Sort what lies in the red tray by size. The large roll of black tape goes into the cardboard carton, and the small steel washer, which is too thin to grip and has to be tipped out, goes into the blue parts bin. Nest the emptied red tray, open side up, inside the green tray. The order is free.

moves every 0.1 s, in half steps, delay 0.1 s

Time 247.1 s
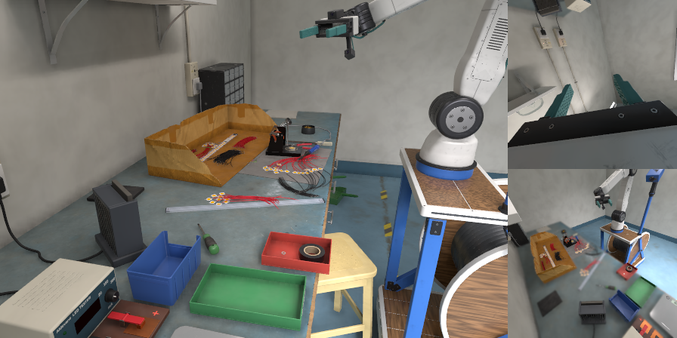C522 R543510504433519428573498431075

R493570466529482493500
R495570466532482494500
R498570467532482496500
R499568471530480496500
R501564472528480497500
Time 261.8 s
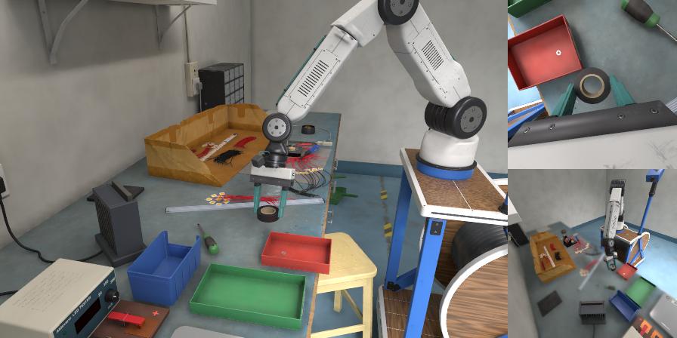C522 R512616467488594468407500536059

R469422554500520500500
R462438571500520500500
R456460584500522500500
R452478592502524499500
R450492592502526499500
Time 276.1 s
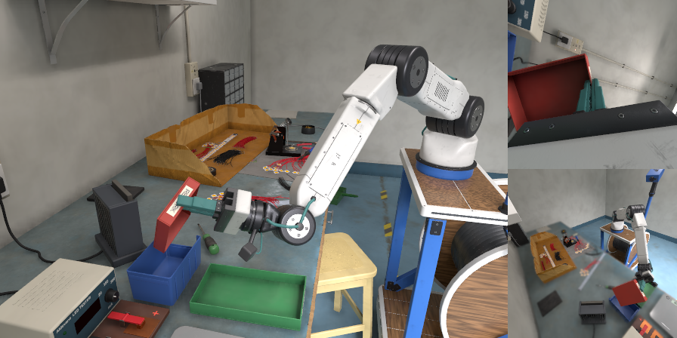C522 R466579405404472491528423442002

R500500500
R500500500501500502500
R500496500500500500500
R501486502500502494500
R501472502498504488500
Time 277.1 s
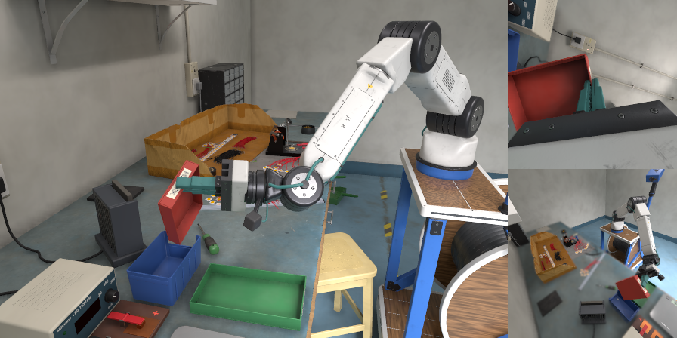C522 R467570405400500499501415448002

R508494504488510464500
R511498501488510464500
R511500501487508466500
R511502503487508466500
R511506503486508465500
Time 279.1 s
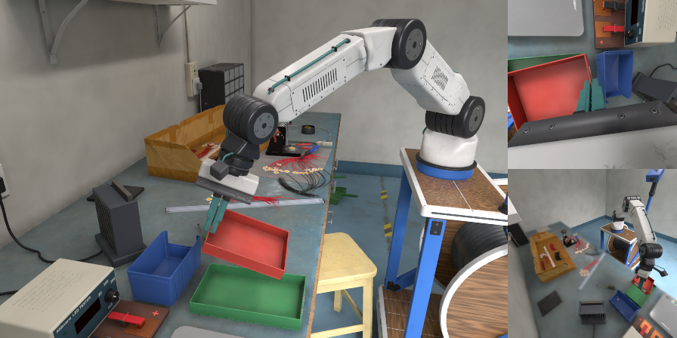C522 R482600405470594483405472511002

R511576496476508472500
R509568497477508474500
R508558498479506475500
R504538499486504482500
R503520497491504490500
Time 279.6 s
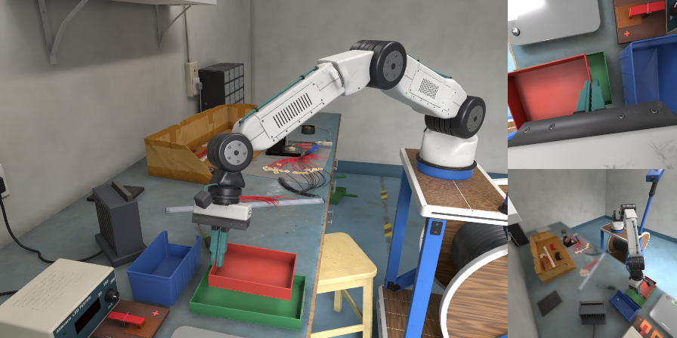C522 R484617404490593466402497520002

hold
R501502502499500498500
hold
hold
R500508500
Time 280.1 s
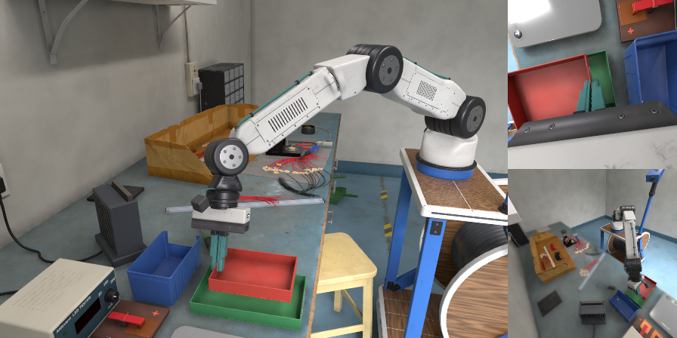C522 R484618404492593464402500521002

R500520500
R500534500
R500540500
R500536500
R500530500
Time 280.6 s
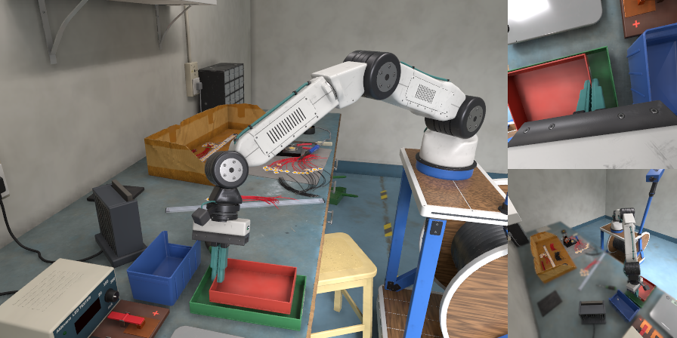C522 R484627404492593464402500521002

R501524502
R501518502
R500508500
hold
R500500500
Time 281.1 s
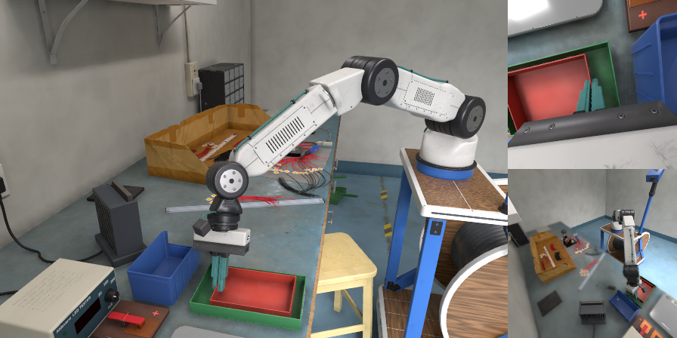C522 R484631404492593464402500521002

hold
R500500500500500500531
hold
hold
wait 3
R501498502
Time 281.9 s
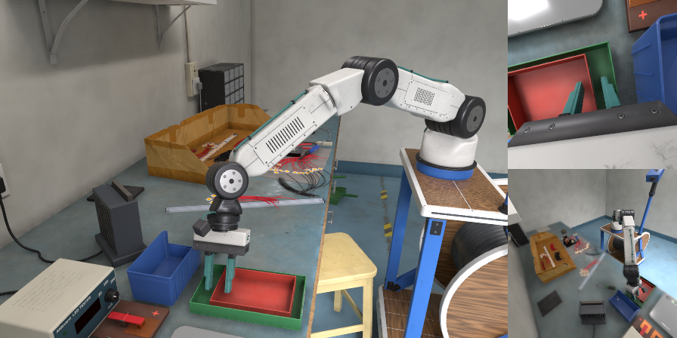C522 R484631404492593464402500521033

R502488506
R503472509
R506452517
R508434525
R514418531
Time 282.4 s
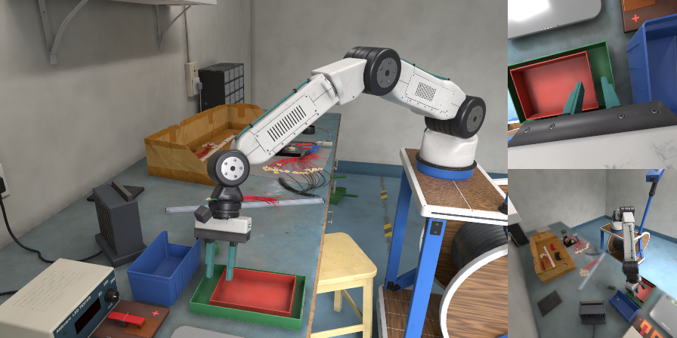C522 R485621408492593464402499521033

R523412532
R527414531
R526422527
R520442521
R513466513
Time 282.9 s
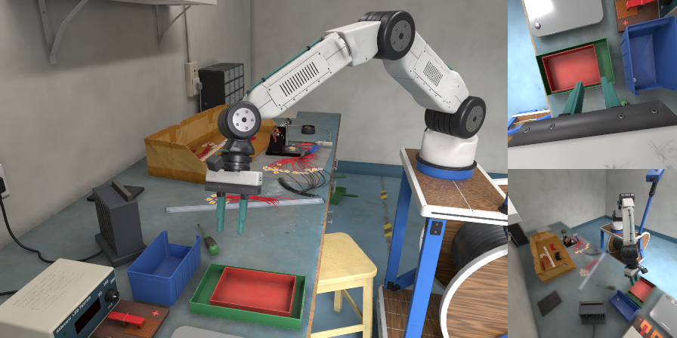C522 R492600415492593464402499521033

R504486507
hold
R500500500
hold
hold
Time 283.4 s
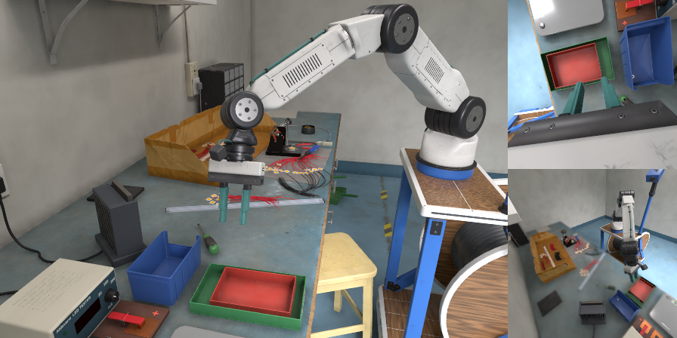C522 R492598416492593464402500521033

hold
hold
hold
hold
hold
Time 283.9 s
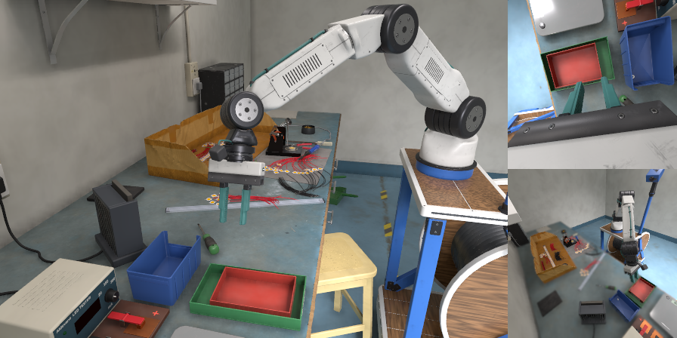C522 R492598416492593464402500521033

done
